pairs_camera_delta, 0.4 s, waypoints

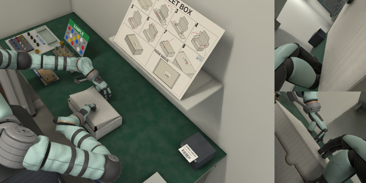R -225 112 1368, 12 36 92, 47 -84 27, 61, tips 12 1 104, 18 75 105, 4 75 105. L -155 30 1501, 28 79 54, -76 -16 63, 0, tips 11 -33 103, 18 -40 105, 3 -40 104. Base. Camera 1216, 6 -65 -76

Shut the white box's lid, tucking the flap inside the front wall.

R: position x=-5 y=+11 z=+4 rotation rx=-13.5 ry=-6.4 rz=+4.3 grip=+3 thumb thumb_x=+1 thumb_y=+0 thumb_z=+0 index index_x=+0 index_y=+3 index_z=+0 middle middle_x=+0 middle_y=+4 middle_z=+0 | L: position x=+0 y=+0 z=+0 thumb thumb_x=+1 thumb_y=-2 thumb_z=+0 index index_x=+0 index_y=+0 index_z=+0 middle middle_x=+0 middle_y=+1 middle_z=+0 | base forward=+0 left=+0 turn_left=+0.0
